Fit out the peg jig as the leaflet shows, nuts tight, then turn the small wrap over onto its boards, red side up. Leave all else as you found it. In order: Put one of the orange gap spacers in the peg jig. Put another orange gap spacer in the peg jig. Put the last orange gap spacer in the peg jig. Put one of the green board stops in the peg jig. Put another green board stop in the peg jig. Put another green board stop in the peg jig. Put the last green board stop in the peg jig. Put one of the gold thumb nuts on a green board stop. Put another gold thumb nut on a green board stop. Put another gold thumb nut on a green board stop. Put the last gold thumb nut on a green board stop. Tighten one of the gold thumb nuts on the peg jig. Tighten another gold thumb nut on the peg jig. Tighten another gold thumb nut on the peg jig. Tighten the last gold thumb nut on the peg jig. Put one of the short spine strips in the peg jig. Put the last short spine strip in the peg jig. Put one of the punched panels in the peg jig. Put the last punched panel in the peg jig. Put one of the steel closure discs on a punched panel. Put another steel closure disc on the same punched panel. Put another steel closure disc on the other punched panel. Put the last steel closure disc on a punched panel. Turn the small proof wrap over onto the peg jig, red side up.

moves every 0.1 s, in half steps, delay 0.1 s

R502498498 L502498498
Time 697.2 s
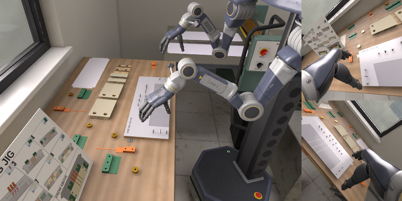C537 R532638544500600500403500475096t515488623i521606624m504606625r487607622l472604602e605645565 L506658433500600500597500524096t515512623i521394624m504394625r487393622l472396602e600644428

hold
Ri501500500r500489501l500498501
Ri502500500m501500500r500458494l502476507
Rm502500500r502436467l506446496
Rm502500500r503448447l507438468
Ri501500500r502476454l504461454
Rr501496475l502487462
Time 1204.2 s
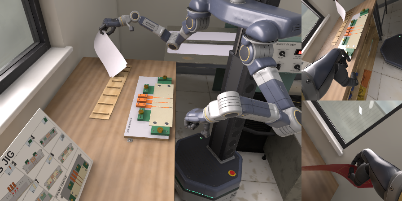C537 R425638605436577504429443457000t518538606i519551608m506545562r490543556l478542551e542652612 L547663412500600500564500423025t517481607i516425608m506456574r490460566l479461559e628644405

R547436442528474498500e497462532
R547438442528476498500e494458530 L502498500
R547440442528476500500e490456527
R547446440528474498500e486454525
R547450440528474498500e482450523
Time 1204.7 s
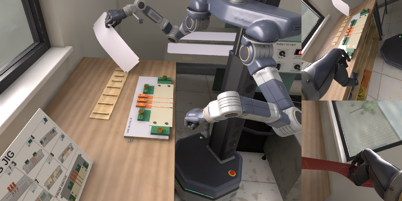C537 R437622589435575511443460428000t518539606i519550608m506545562r490543556l478542551e541642619 L547663412500600500564500423025t517481607i516425608m506456574r490460566l479461559e627644405

R547454440528476498500e482450521
R549462442528476498500e481450516
R549470442526476500500e483454513
R549476442526474500500
R549484442528474498500
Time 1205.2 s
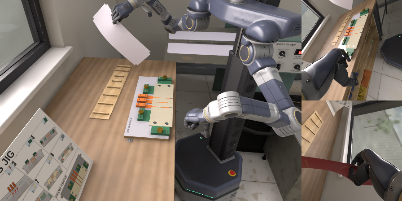C537 R450610572432572516461484409000t518539606i519550608m506545562r490543556l478542551e536628625 L547663412500600500564500423025t517481607i516425608m506456574r490460566l479461559e627644405

R549488442528476498500
R551494442528476498500
R551500442528476498500e474450498
R551504442528476498500e472450496
R553508442528476498500e467452489
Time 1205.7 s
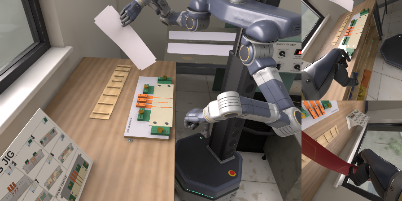C537 R464608556429568519484511402000t518539606i519550608m506545562r490543556l478542551e529616625 L547663412500600500564500423025t517481607i516425608m506456574r490460566l479461559e627644405

R553516442528476500500e463454481
R553520440528476498500e459456481
R553524442528476498500e454454470
R553528442528476498500e453454466
R555534442526476498500e451452456
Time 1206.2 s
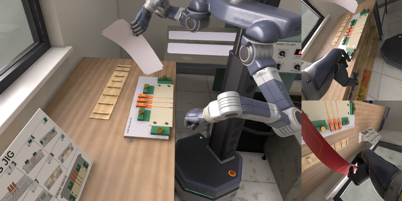C537 R478613539425562520507538408000t518539606i519550608m506545562r490543556l478542551e519602620 L547663412500600500564500423025t517481607i516425608m506456574r490460566l479461559e627644405

R555538442528476498500e446452447
R553542442528474498500e438466427
R553546442528474498500e431486410
R553548442528476498500e434484398
R553552442528476498500t502520487e447472391
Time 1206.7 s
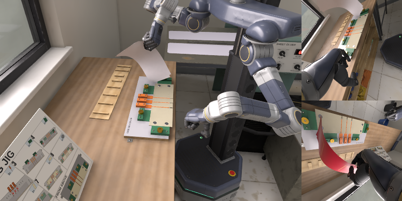C537 R492624522420558518528561426000t518539606i519550608m506545562r490543556l478542551e503592602 L547663412500600500564500423025t517481607i516425608m506456574r490460566l479461559e627644405

R553556442526476500500e461462388
R553556444526476500500e470468381
R551548444528476498500e476482376
R549540444528474496500e488494375
R547530444528474498500
